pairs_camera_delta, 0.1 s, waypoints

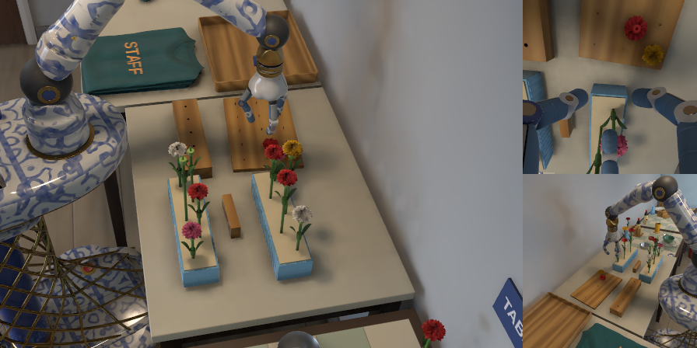R 10 -131 1570, -6 70 71, 97 20 -12, 51, tips 0 -34 147, 29 17 147, -29 16 147. Base. Camera 1225, 4 -70 -72

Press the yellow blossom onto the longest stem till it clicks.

position x=+31 y=+5 z=+43 rotation rx=+0.1 ry=+0.7 rz=-0.4 grip=+1 thumb thumb_x=+0 thumb_y=+1 thumb_z=+0 index index_x=+0 index_y=+0 index_z=+0 middle middle_x=+0 middle_y=+0 middle_z=+0 | base forward=+0 left=+0 turn_left=+0.1
